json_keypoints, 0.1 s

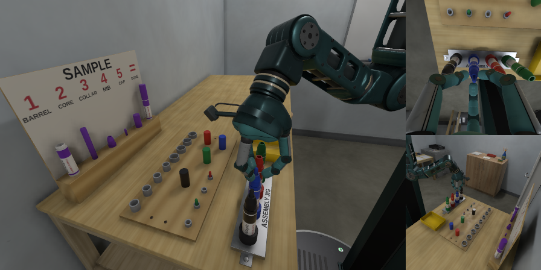R 314 201 140, 0 0 -100, -45 -89 0, 21, tips 0 -19 152, 17 10 152, -16 9 152. Base. Camera 289 520 406, 35 -79 -50, -93 -36 -6
{"arm": {"points": [314.2, 201.1, 260.0, 323.3, 219.3, 139.9, 305.0, 182.8, 140.0], "thumb": [0.0, -18.6, 152.1], "index": [16.7, 9.7, 152.2], "middle": [-15.8, 9.1, 151.8]}, "base": [0.0, 0.0, 0.000]}

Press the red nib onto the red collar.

{"arm": {"points": [314.2, 201.2, 261.9, 322.8, 218.3, 141.9, 305.5, 183.9, 141.9], "thumb": [0.0, -16.6, 152.1], "index": [14.7, 8.7, 152.2], "middle": [-14.8, 8.1, 151.8]}, "base": [0.1, 0.0, 0.000]}
